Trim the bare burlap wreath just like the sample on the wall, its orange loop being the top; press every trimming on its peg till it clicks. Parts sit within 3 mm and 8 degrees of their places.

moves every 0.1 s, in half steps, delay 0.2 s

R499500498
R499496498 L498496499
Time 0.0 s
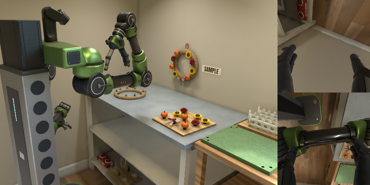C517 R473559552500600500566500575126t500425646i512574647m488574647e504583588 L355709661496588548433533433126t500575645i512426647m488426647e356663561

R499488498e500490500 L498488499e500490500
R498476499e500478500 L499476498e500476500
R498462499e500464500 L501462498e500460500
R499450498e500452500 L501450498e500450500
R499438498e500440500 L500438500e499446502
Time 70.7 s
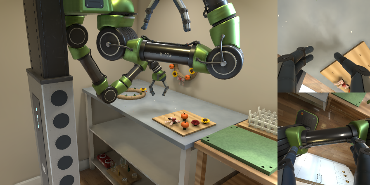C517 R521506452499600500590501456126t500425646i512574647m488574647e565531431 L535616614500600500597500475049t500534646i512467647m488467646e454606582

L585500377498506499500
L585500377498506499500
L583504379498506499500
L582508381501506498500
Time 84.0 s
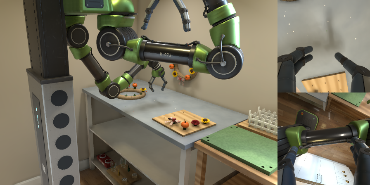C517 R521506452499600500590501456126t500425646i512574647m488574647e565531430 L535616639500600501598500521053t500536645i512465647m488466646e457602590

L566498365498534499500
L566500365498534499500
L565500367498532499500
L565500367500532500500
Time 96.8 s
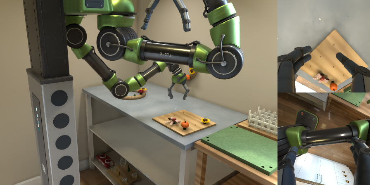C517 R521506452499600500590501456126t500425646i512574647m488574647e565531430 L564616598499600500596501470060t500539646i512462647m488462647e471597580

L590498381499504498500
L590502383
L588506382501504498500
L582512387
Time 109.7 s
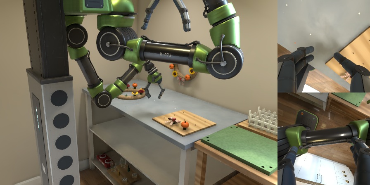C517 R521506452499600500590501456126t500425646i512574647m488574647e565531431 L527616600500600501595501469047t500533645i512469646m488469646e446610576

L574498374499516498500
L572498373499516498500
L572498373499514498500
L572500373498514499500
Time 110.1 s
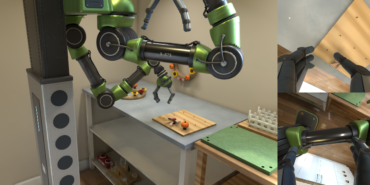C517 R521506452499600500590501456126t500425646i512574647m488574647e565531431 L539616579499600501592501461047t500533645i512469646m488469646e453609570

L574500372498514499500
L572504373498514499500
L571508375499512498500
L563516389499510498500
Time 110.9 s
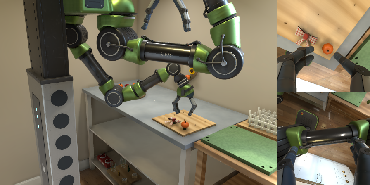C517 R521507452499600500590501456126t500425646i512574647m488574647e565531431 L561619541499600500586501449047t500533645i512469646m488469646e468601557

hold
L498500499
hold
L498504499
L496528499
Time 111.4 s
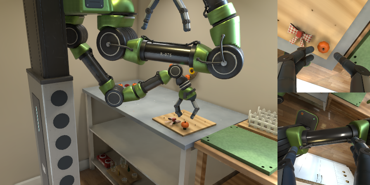C517 R521506452499600500590501456126t500425646i512574647m488574647e565530431 L563621539500600500585500448047t500533645i512469646m488469646e469600555

L496554501
L496564501
L498558501
L498536501
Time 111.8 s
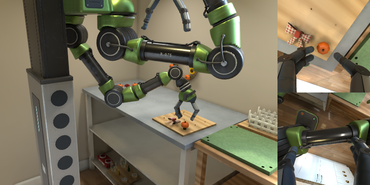C517 R521506452499600500590501456126t500425646i512574647m488574647e565531431 L563624538500600500585500448047t500533645i512469646m488469646e468601556

hold
hold
hold
hold
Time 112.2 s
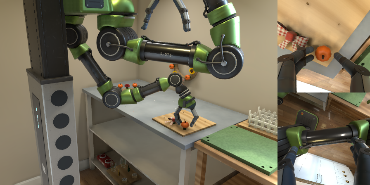C517 R521506452499600500590501456126t500425646i512574647m488574647e565531431 L563632539500600500585500448047t500533645i512469646m488469646e466602556

Lt500496500i500504500m500504500
Lt500495500
Lt500495500i500504500m500504500
Lt500495500i500504500m500504500
Lt500495500i500504500m500504500
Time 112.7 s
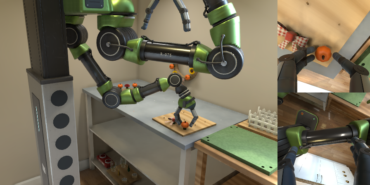C517 R521506452499600500590501456126t500425646i512574647m488574647e565531431 L563632539500600500585500448041t500530645i512472646m488471646e465603556

Lt500499500i500504500m500504500
Lt500498499i500501500m500501500
Lt500495498i500503499m500503499
L498494501t500493498
L495468503i500504499m500504499
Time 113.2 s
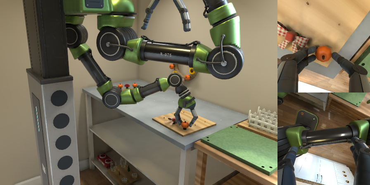C517 R521506452499600500590501456126t500425646i512574647m488574647e565531431 L563632539500600500585500448037t500528645i512474646m488474647e465603556

L493438508498498499500
L483418522498496499500t500495499
L471416539500492500500
L456428564500490500500
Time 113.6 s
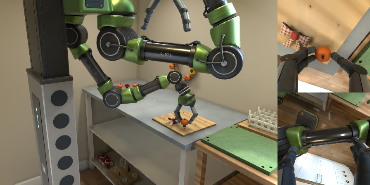C517 R521506452499600500590501456126t500425646i512574647m488574647e565531431 L562627539500600500585500448035t500526645i512474646m488474646e466602556

L444444583500486500500
L431464603500482500500
L424480615500478500500
L419490624501474502500
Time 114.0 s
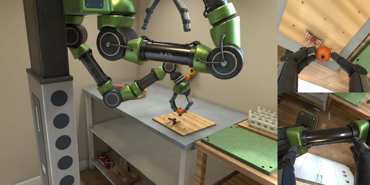C517 R521507452499600500590501456126t500425646i512574647m488574647e565531431 L556615549501600500588499453035t500526645i512474646m488474646e465603559

L416496625501474502500
L414498626501472502500
L414500626500470500500
L414500626500470500500
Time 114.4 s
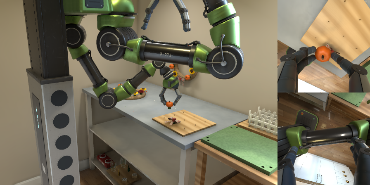C517 R521506452499600500590501456126t500425646i512574647m488574647e565531431 L543614569501600500594499466035t500526645i512474646m488474646e457607565

L416500627500468500500
L416500627501468502500
L416500627501466502500
L416500627501466502500
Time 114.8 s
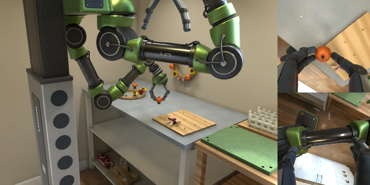C517 R521506452499600500590501456126t500425646i512574647m488574647e565531431 L530614590501600499598499482035t500526645i512474646m488474646e448610571

L414498626502464501500
L414500626502464501500
L414498626502464501500
L416500627502464501500
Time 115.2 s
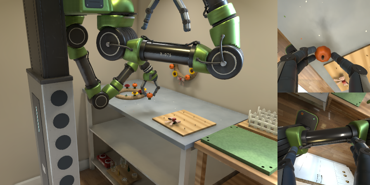C517 R521506452499600500590501456126t500425646i512574647m488574647e565531431 L517614610500600499600500502035t500526645i512474646m488474646e442612575

L416498627502464501500
L416500627502466501500
L416498627502466501500
L416498627500466500500
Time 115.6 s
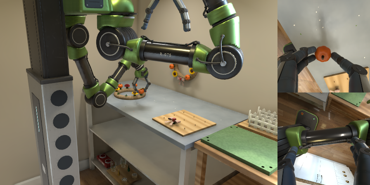C517 R521506452499600500590501456126t500425646i512574647m488574647e565531431 L504614631500600500598500522035t500526645i512474646m488474646e438612580

L414500626500466500500
L414500625502468501500
L418502619502470501500
L429502604502476501500
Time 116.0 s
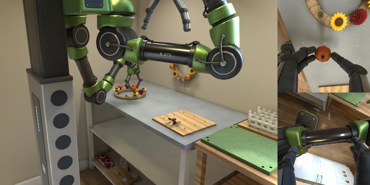C517 R521506452499600500590501456126t500425646i512574647m488574647e565531431 L491614652501600499592500540035t500526645i512474646m488474646e436610587

L444504583502480501500
L463502554
hold
hold
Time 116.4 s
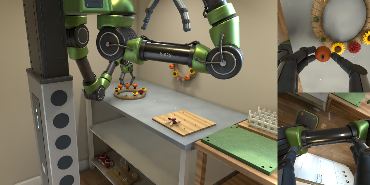C517 R521506452499600500590501456126t500425646i512574647m488574647e565531431 L480614668501600500585500552035t500526645i512474646m488474646e434608595

hold
hold
hold
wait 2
L499500498
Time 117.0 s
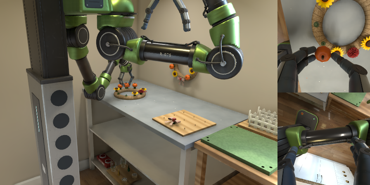C517 R521506452499600500590501456126t500425646i512574647m488574647e565531431 L479614671500600500585500553035t500526645i512474646m488474646e433607597

hold
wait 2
L498528499
L498556501
L498568499
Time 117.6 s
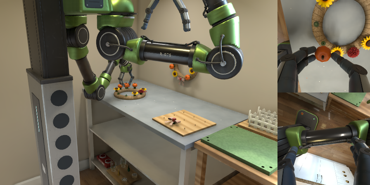C517 R521506452499600500590501456126t500425646i512574647m488574647e565531431 L479615670500600500585499553035t500526645i512474646m488474646e433608596

L498560499
L498542499500498500500
L498530499
hold
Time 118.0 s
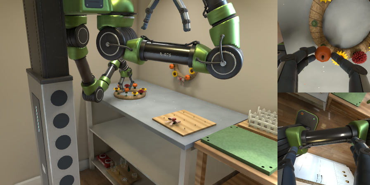C517 R521506452499600500590501456126t500425646i512574647m488574647e565531431 L479624670500600500584500553035t500526645i512474646m488474646e432609593

hold
hold
hold
L498480501
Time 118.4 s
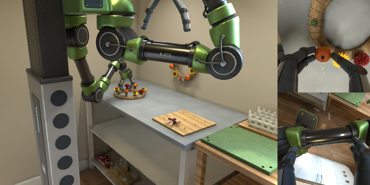C517 R521507452499600500590501456126t500425646i512574647m488574647e565531431 L479626670500600501584500554035t500526645i512474646m488474646e431610591

L496454501
L498432501
L496428499
L497448497
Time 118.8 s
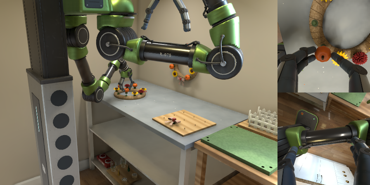C517 R521507452499600500590501456126t500425646i512574647m488574647e565531431 L479622671500600500584500554035t500526645i512474646m488474646e432610592

hold
L498490499
hold
hold
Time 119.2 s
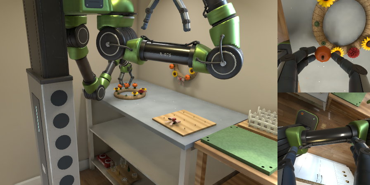C517 R521506452499600500590501456126t500425646i512574647m488574647e565531431 L479615670500600500584500554035t500526645i512474646m488474646e433608596

hold
L498530501
L498556501
L498570501
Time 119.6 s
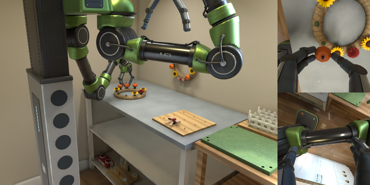C517 R521506452499600500590501456126t500425646i512574647m488574647e565531431 L479615670500600500584500554035t500526645i512474646m488474646e434608596

L498560501
L498542501
L498530499
L498516499500502500500
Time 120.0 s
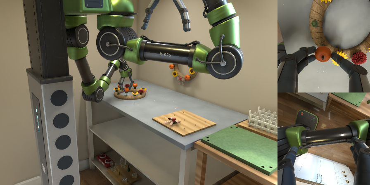C517 R521506452499600500590501456126t500425646i512574647m488574647e565531431 L479624671500600500584500554035t500526645i512474646m488474646e432609593

hold
hold
hold
L498504499t500493499i500507498m500508498
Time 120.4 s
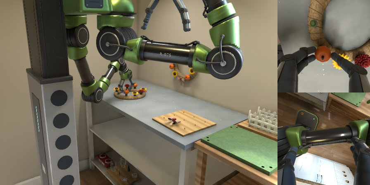C517 R521506452499600500590501456126t500425646i512574647m488574647e565531431 L479627671500600500584500553035t500526645i512474646m488474646e431610591

L498508499t500482494i500516495m500516495
L498514499t500471488i500524491m500524491
L498518499t500468485i500526490m500527490
L498526499t500468485i500526490
L498536499
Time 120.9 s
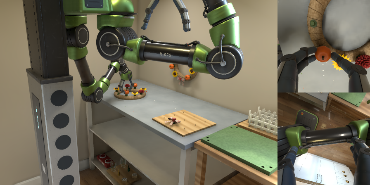C517 R521506452499600500590501456126t500425646i512574647m488574647e565531431 L479628671500600500585500553033t500525645i512475645m488475646e431610591

L496538499
Lt500469485i500525492m500525491
hold
hold
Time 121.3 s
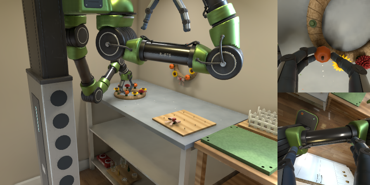C517 R521507451499600501590501456126t500425646i512574647m488574647e565531431 L479629671500600501584499554032t500524644i512475645m488475645e431610591

Lt500483494i500513497m500513497
Lt500500501i500501500m500501500
Lt500502500i500499500m500499500
Lt500503501i500498501m500498501
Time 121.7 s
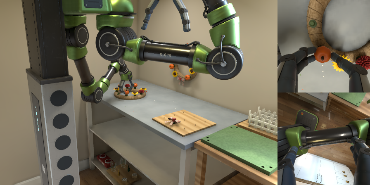C517 R521507451499600501590501456126t500425646i512574647m488574647e566531431 L479629671500600501584499554033t500524643i512474645m488474645e431610591

Lt500502500i500497501m500497501
Lt500506501i500496501m500495501
Lt500506501i500496501m500495501
Lt500505501i500496501
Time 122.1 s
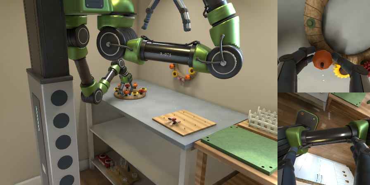C517 R522506453499600500590501456126t500425646i512574647m488574647e566531431 L479634671500600500584501553039t500528644i512472646m488472646e430611589

Lt500503501
Lt500503500
L499484502t500503500m500499500
L500456500
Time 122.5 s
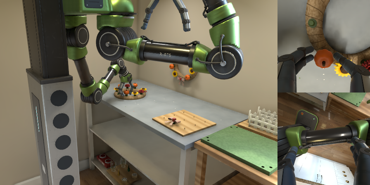C517 R521506452499600500590501456126t500425646i512574647m488574647e565531431 L479633671500600500584500553048t500533645i512468647m488468646e430611589

L504430493
L510422480500502500500t500499500
L524428461500506500500
L539440441500510500500
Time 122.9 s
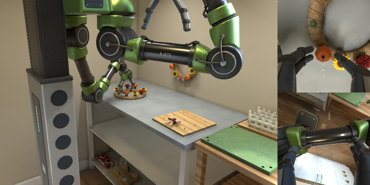C517 R521506452499600500590501456126t500425646i512574647m488574647e565531431 L479626670500600500585500553051t500535645i512468647m488467646e431610591

L556456419498512499500
L567472403498516499500
L574484393498518499500
L576494387500520500500
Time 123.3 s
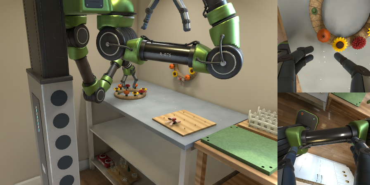C517 R521506452499600500590501456126t500425646i512574647m488574647e565531431 L486617661500600500587500549050t500534645i512468647m488467646e434610591

L576498385500520500500
L576500385498520499500
L578500386498520499500
L578500386498520499500
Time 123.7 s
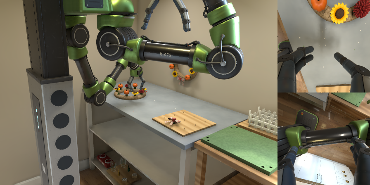C517 R521506452499600500590501456126t500425646i512574647m488574647e565531431 L498616642500600501592500539050t500534645i512468647m488467646e436611584

L578500388498520499500
L578500388499522498500
L578502388499522498500
L575504389499520498500
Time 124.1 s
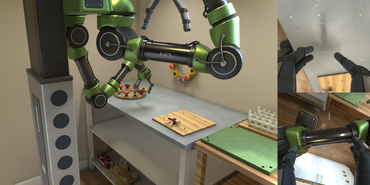C517 R521506452499600500590501456126t500425646i512574647m488574647e565531431 L511616624499600500596501529050t500534645i512468647m488467646e439612578

L567508401500518500500
L554512418500514500500
L536512444500510500500
L518510468
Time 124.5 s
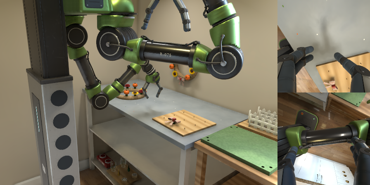C517 R521506452499600500590501456126t500425646i512574647m488574647e565531431 L523617606499600500598500518050t500534645i512468647m488467646e443612574

L506504487
hold
hold
hold
